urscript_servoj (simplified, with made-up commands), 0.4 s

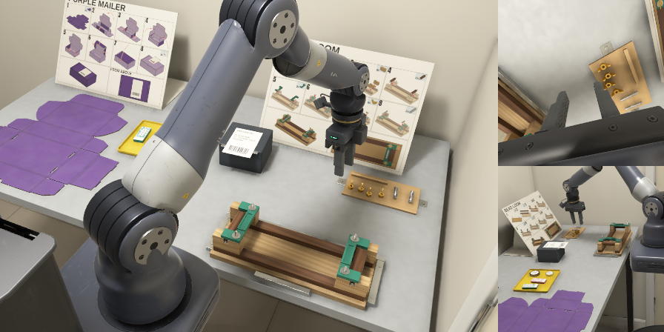R joints 24 51 70 -9 59 -95, 542 -244 109, -5 -12 -99, 97 -24 -2, 41. Torso joints 539. Base. Camera -317 -341 789, 72 28 -64, 38 -92 2
servoj([0.4158, 0.8868, 1.2164, -0.1520, 1.0360, -1.6635])
rq_move(160)
set_torso([0.539])
set_base([0.000, 0.000, 0.0000])

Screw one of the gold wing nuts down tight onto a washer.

servoj([0.4610, 1.0776, 0.9854, -0.0257, 1.0793, -2.0090])
